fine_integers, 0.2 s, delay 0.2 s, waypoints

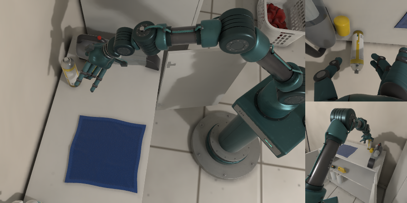R 641 -553 988, 45 -44 -78, 65 76 -6, 78, tips 0 -48 145, 35 102 129, 12 48 147, -12 48 147, -35 103 129. Camera 856 37 2024, -29 -27 -92, -80 60 7
64099,-55272,98823,8367,23563,-3745,7779,0,-4801,14487,3454,10234,12940,1151,4802,14683,-1151,4795,14682,-3455,10250,12894

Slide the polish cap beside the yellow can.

63496,-56070,92323,8466,23703,-4405,9046,0,-5571,14475,3455,10244,12893,1151,5192,14670,-1151,5291,14676,-3455,10277,12854
